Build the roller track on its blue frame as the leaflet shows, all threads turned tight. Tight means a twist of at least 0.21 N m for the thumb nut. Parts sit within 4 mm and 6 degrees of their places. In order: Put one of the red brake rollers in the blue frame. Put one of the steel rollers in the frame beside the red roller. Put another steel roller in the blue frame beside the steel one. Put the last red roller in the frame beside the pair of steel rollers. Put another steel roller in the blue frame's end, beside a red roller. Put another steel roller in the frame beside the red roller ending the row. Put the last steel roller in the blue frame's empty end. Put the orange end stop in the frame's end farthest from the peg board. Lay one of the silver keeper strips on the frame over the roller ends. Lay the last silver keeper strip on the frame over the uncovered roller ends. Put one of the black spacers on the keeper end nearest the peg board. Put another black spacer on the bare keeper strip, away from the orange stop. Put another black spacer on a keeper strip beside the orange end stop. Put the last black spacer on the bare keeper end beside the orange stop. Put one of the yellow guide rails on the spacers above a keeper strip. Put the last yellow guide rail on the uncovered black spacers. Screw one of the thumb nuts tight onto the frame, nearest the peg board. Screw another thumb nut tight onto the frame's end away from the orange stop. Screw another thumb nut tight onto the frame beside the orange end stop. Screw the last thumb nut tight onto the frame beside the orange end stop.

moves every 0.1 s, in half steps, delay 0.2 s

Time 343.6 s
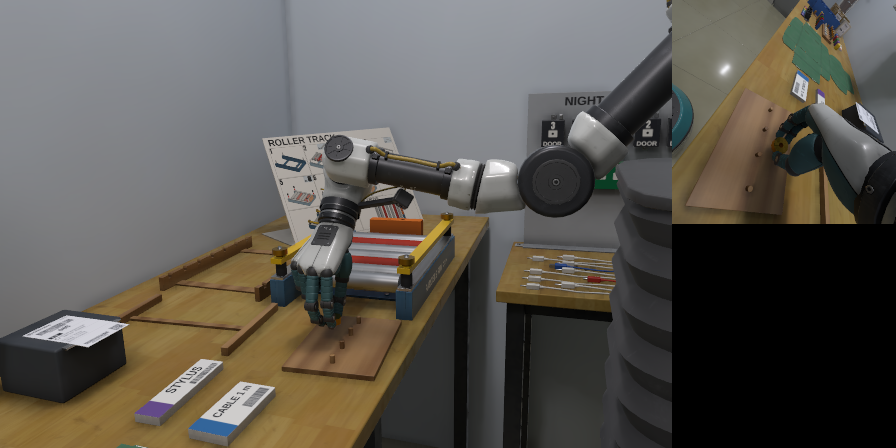C514 R493586457500600500453500412019t515529624i524564626m506563625r490541556l478541551e572535445

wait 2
R502474496
R502450496
R500426497
R500414500
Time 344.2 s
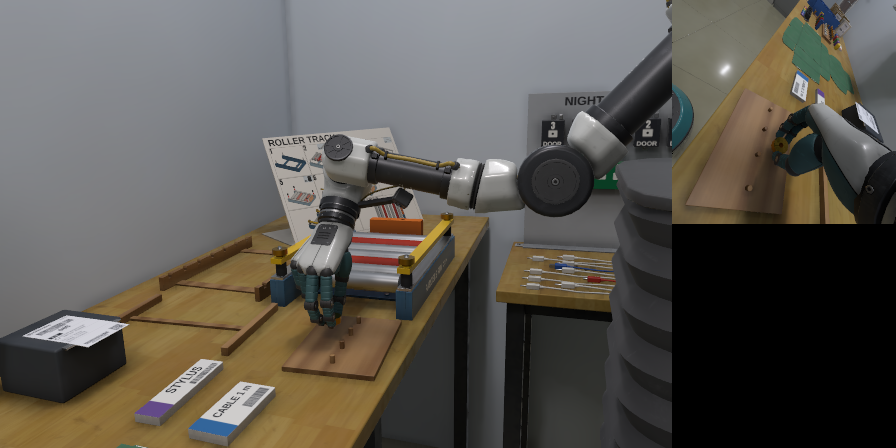C514 R493583457500600500453500412019t515529624i524564626m506563625r490543556l478542551e572535445

R502406512500504500500
R505414530500508500500
R504442567502514499500
R505476595502520499500
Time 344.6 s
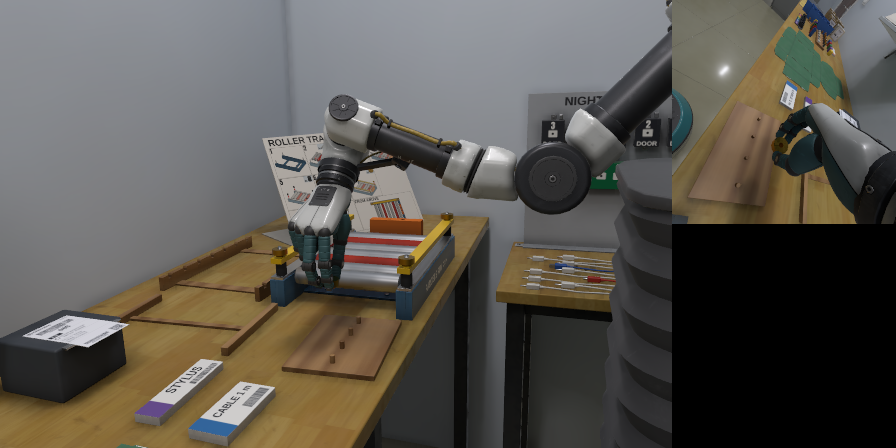C514 R493567459500600500451500413019t515529624i524564626m506563625r490543556l478542551e570533447

R506494613500524500500t501520493m500491497
R506496615500524500500
R506496613501524502500
R507494607501524502500
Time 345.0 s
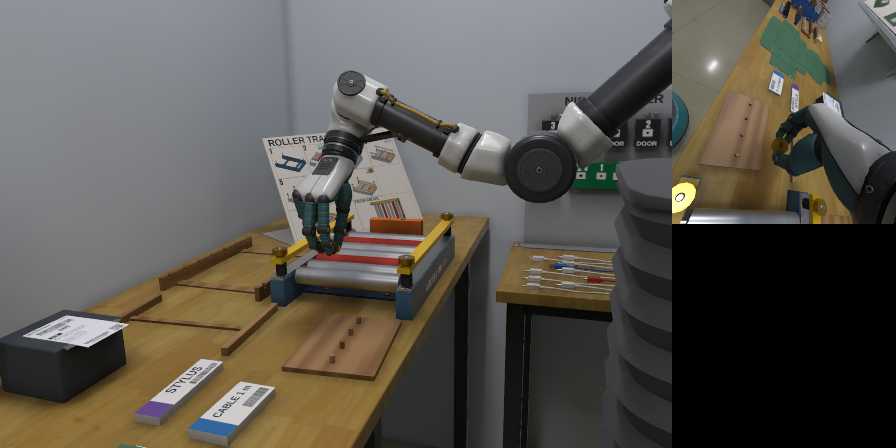C514 R494562476500600500441500419019t515529624i524564626m506563625r490543556l478542551e571531458

R505496595501522502500
R504494576501516502500
R502496540500510500500
hold
